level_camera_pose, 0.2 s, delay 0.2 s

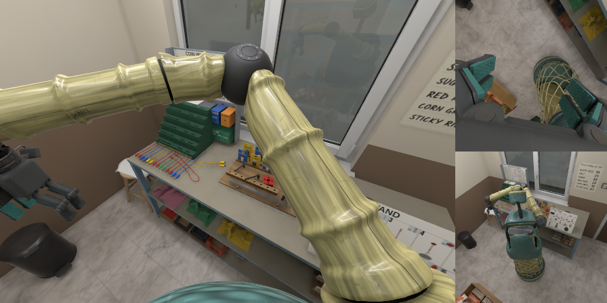R -422 364 220, 0 100 0, 100 0 -2, 112. Base. Camera 772, 0 63 77, 100 0 0
R395591305500600500600500498112 B500500500

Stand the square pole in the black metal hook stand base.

R394591305500600500600500498112 B553494374
